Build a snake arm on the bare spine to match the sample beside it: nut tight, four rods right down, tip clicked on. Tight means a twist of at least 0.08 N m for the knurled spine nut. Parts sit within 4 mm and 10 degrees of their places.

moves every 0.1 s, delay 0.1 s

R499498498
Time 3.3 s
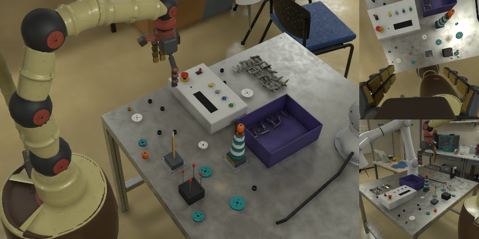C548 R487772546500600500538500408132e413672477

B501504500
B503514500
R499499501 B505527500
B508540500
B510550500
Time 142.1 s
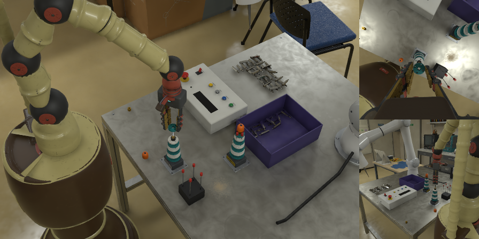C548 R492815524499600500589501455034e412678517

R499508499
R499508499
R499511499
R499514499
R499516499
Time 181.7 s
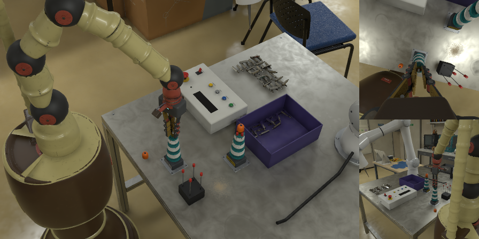C548 R492825524500600500570500429013e418681517

R499498500500557500500
R499498500500557500500
R499498500501557499500
R499498500501558499500
R499498500500558500500
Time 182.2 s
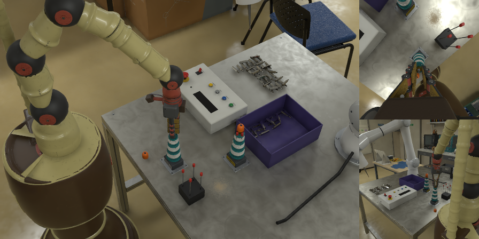C548 R491825524500600500474500403014e418681517

R499498500500557500500
R499499500501557500500
R499499500501557499500
R499498500501557500500
R499498500500557500500
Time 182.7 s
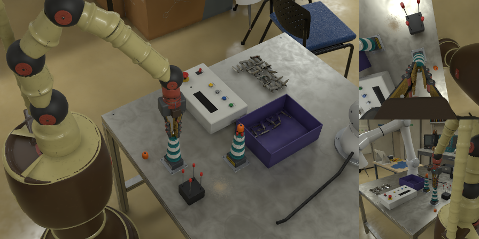C548 R491825524500600500403500474014e418681517

R499498499500558500500
R499498500500557499500
R499499499500556499510
R499499499500552500500
R499499499500545500500
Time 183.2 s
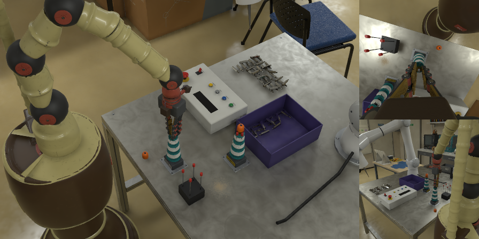C548 R491825524500600500428500570014e418681517

R499499499500528500500
hold
R499498500500502500500
hold
hold
hold
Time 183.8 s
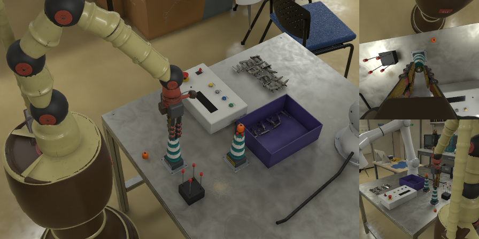C548 R491825524500600500456500590025e418681517

R499484499500499500500
R501468497500498500500
R505457490500496499500
R509459482500494500500
R518479472500494500500
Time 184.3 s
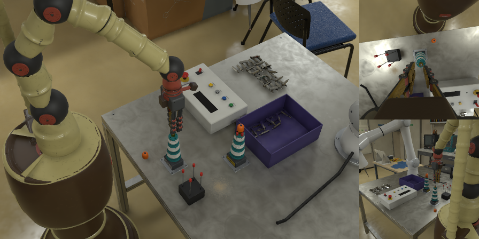C548 R493812522501600500452500588025e411678516

R525504463500495501500
R526524461500495501500
R525531462500495500500
R522533464499496500500
R519531467499497499500
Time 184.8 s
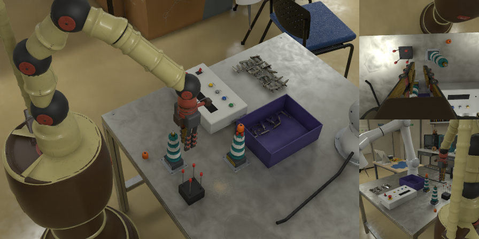C548 R506819503499600501444498583025e423681511

R512528477499498499500
R506523488
R501513497499499499500
R499504500
hold
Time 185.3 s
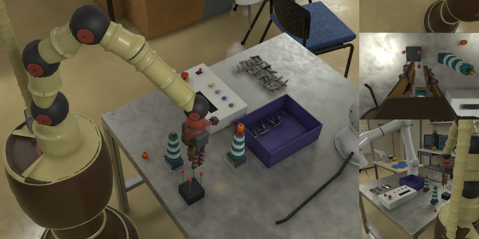C548 R511831495499600501442499581025e436688506

hold
R499502500
R499506500500500500476
R499508501
R499506501
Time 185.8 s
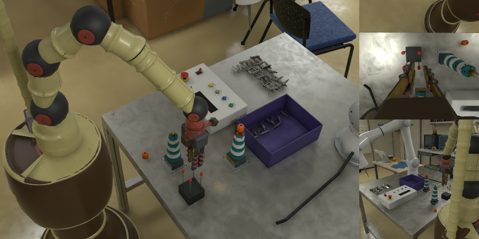C548 R510833495499600500442499581025e437689506

R499502500
R498499500
Re498503502
hold
hold
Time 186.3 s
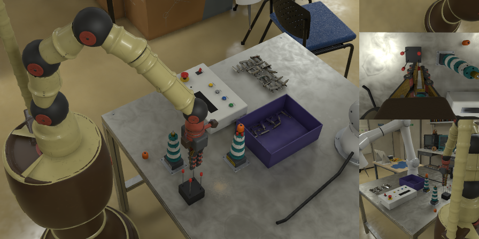C548 R510834495500600500442499581007e437690506

hold
hold
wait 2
R498498501
hold
hold
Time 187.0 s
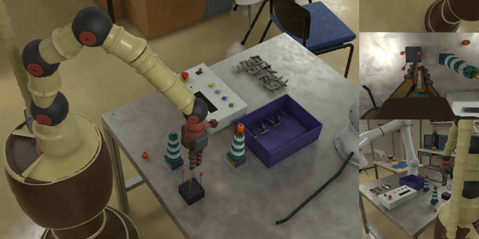C548 R510834495499600500442499581006e437690506

R499499501
hold
R499491501
R498477500
R498462501
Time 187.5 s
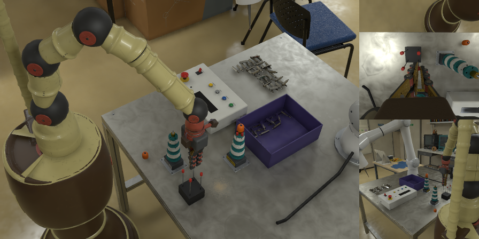C548 R510834495499600500442499581006e437690506

R498452501
R494450507500499500500
R486453516500498500500
R480456523500497500500
R477458526500496501500
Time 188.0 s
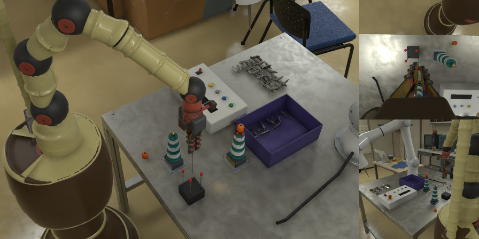C548 R508811498501600500441500581006e422681509

R476459527500496501500
R476460527500497501500
R476460527501497501500
R477460527501496501500
R478466525501496501500
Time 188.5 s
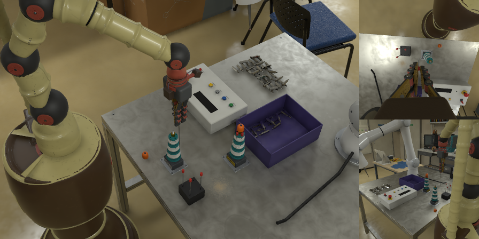C548 R496790512501600499436501577006e401674514

R481477521501497501500
R486489514501498501500
R494496507
hold
R500499499
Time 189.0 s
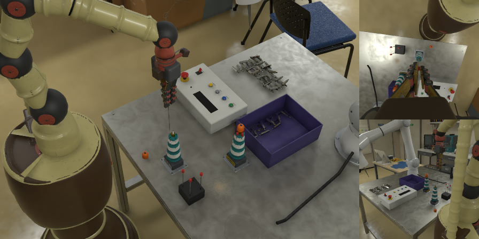C548 R488780522500600500432500573006e390672515

hold
hold
hold
R499498499
hold
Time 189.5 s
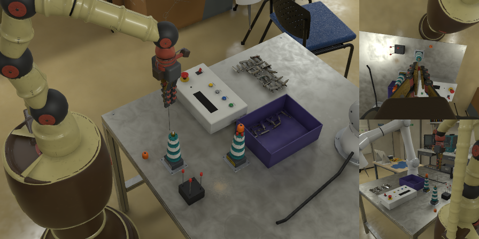C548 R488780522500600500432500573006e390672515

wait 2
R505500503500499501500
R510502507501499501500
R514504509502500501500
R513504509502500501500
R507506505
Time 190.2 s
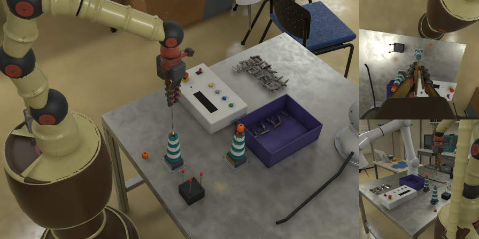C548 R492781524499600501432498573006e396673515

R502509501
R499511499
R498512499
R499513500
R500512500
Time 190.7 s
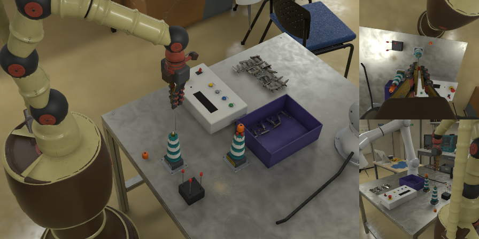C548 R494787526498600502432497573006e400674516

R500509499
R499506499
R498505499
R498504499
R499502499
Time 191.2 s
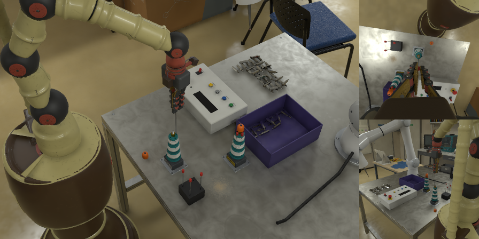C548 R495792526498600502432497573006e403674516

hold
hold
hold
hold
R499507500
R499517500
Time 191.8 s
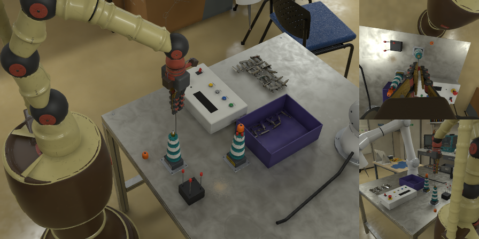C548 R495793526498600502432497573006e403675516

R499522499
R500521499
R499521499
R499521499
R499521500
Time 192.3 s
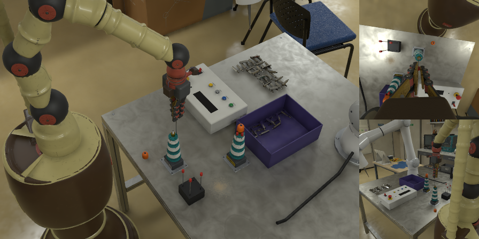C548 R495804526498600502432497573006e409677516

R499522500
R499521500
R499520499
R499517499
R499514499500500500517
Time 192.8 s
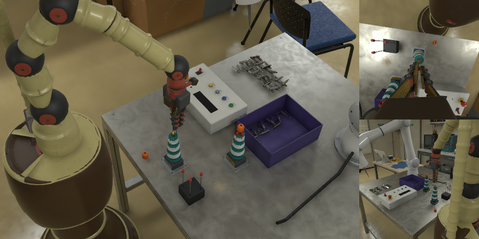C548 R495816526498600502432497573006e416680517

R499511500
R500508500
R500504500
R499500499
hold
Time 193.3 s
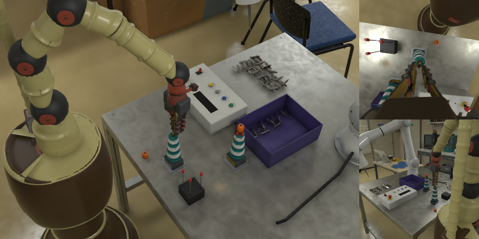C548 R495822526497600502432497573020e420681517

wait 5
R499499500
hold
hold
hold
R500483499500497499500
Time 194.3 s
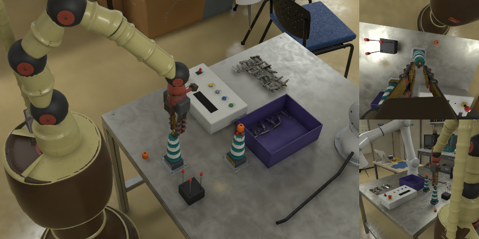C548 R495822526497600502432497573023e420681517

R500466498500493499500
R499454496500487500500
R499453493500483500500
R501455489500481500500
R502460484500481500500
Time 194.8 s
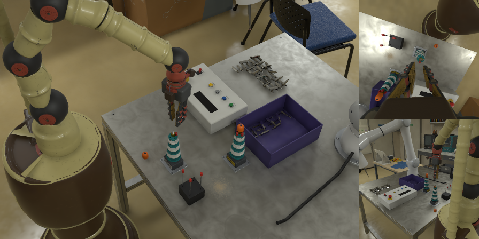C548 R495803524499600502418498557023e410677516

R503467478499481500500
R504475471499481500500
R505485462499481500500
R506496456500481500500
R506509456500481500500
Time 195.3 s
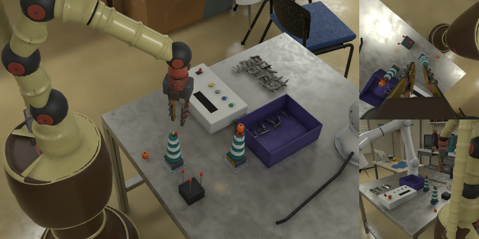C548 R497791509499600501403499525023e404674514

R506519461499481500500
R504528469498481500500
R502534476499481499500
R501540483499481499500
R500545488499481499500
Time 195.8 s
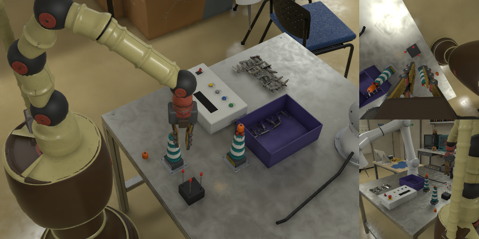C548 R500804492499600501400499490023e413677509

R500548493499481499500
R499547496499483499500
R498541498499488499500
R498532500500493499500
R498517501500497499500
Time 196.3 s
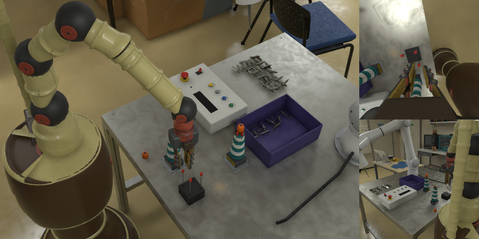C548 R501828488499600500407499462023e427685505

hold
hold
hold
hold
hold
R499499501
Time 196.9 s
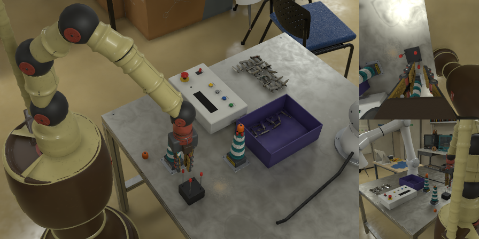C548 R500831488499600500408500461023e429686504

hold
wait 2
R499502501
R499506501500500499477
R499507501
R498505500
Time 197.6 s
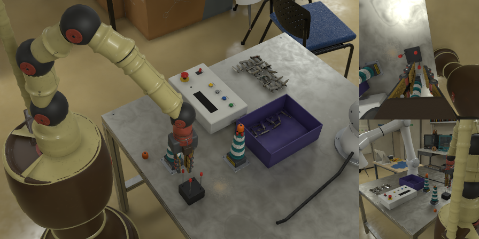C548 R501833489500600500408500461023e430687504

R498502500
hold
hold
hold
hold
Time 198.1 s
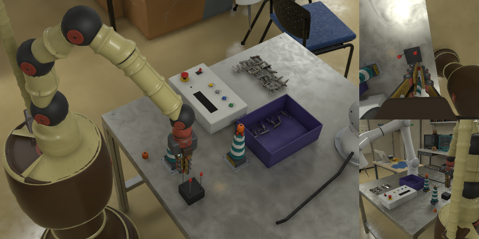C548 R500834489500600500408500461007e431687504

hold
R499485501
R499471501
R498458501
R497453503
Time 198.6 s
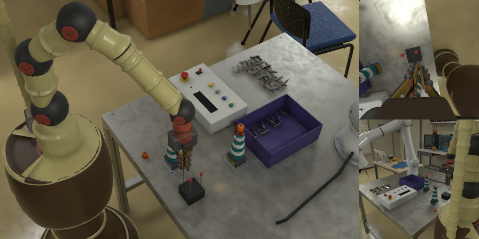C548 R500827489500600500408501461006e427685505

R496453512
R494457523
R492460530
R491461533
R491463534
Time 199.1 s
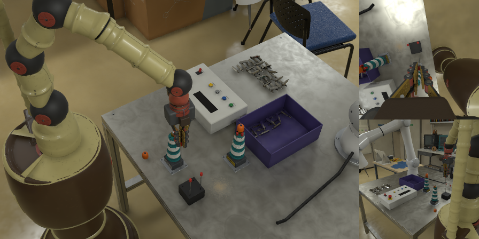C548 R498804498501600500408501461006e412677510

R491463534
R491463533
R491463532
R492467528
R494474523
